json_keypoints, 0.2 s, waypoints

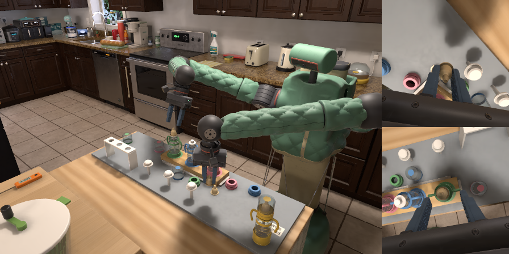R 728 -378 202, 40 -1 -92, -1 -100 0, 53. L 871 -79 110, 0 0 -100, 49 -87 0, 22. Base. Camera 1522 375 721, -69 -57 -45, -63 78 -1
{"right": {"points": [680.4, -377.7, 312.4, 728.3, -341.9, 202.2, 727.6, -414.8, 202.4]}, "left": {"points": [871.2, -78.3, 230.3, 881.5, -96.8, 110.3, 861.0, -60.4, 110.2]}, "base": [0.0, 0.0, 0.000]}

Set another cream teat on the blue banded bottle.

{"right": {"points": [656.6, -381.8, 300.3, 721.3, -345.7, 199.2, 720.9, -418.5, 199.1]}, "left": {"points": [843.8, -115.5, 251.4, 852.7, -131.9, 131.5, 834.6, -99.7, 131.4]}, "base": [0.0, 0.1, 0.000]}
